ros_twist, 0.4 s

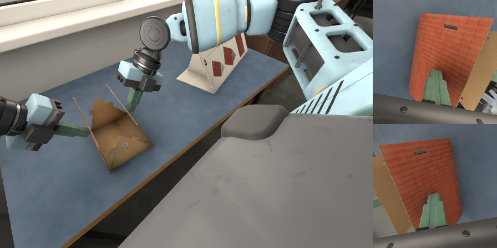R 532 -183 98, 9 57 -82, -13 -81 -58, 0. L 551 -45 96, -9 -56 -83, -13 -82 56, 0. Base. Camera 193 -55 429, 42 -46 -79, -74 -67 0

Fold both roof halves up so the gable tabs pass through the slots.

right_twist: {linear: {x: 0.006, y: 0.038, z: -0.023}, angular: {x: -0.01, y: 0.00, z: 0.00}}
right_gripper: {position: 0.000}
left_twist: {linear: {x: -0.006, y: -0.041, z: -0.026}, angular: {x: -0.01, y: 0.00, z: 0.00}}
left_gripper: {position: 0.000}
cmd_vel: {linear: {x: 0.000, y: 0.000}, angular: {z: 0.000}}
